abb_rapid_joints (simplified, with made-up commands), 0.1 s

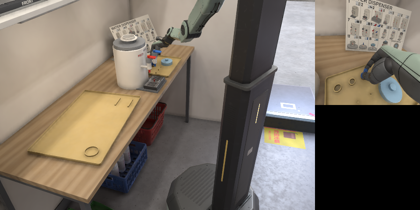R joints 29 39 35 34 -44 -20, 762 -236 865, 13 35 -93, 94 -34 0, 1, tips 19 42 148, 22 71 150, 8 52 85, -13 48 75. Torso joints 771. Base. Camera -609 1018 1683, 61 -57 -55, -70 -71 -4
MoveAbsJ [28.8,39.4,35.3,34.3,-43.6,-19.9], v10, fine, tool0;
g_MoveTo 0.9;
Set_thumb [19.4,41.5,148.1];
Set_index [21.8,71.0,149.6];
Set_middle [8.0,52.0,85.0];
Set_ring [-13.3,48.4,75.1];
Set_torso [771.3];
Set_base [0.0,0.0,0.0];

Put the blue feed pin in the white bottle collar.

MoveAbsJ [28.8,37.8,41.2,32.1,-47.1,-16.7], v300, fine, tool0;
g_MoveTo 0.0;
Set_thumb [20.7,53.0,144.7];
Set_index [23.3,60.6,146.1];
Set_middle [8.0,51.9,80.9];
Set_ring [-13.3,48.4,72.1];
